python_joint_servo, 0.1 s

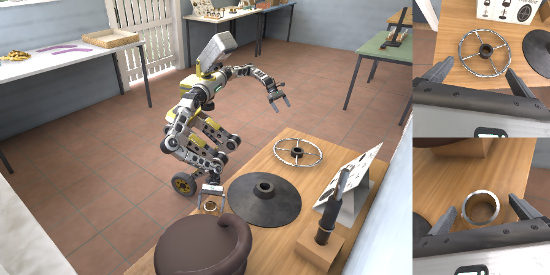R joints 3 69 -46 100 2 -81 -55, 328 -556 20, 23 -79 -57, -96 -28 1, 110. L joints 54 74 -57 127 58 -51 -148, 477 233 261, 67 -31 -67, -42 -91 0, 110. Torso joints 97. Base. Camera 759 -1369 1094, -39 73 -56, 89 46 -3
right.servo_j([0.056, 1.196, -0.801, 1.737, 0.037, -1.412, -0.960])
right.gripper.move(0.110)
left.servo_j([0.944, 1.294, -0.994, 2.213, 1.013, -0.894, -2.581])
left.gripper.move(0.110)
torso.move(0.097)
base.move(0.000, 0.000, 0.000)

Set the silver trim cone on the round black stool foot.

right.gripper.move(0.070)
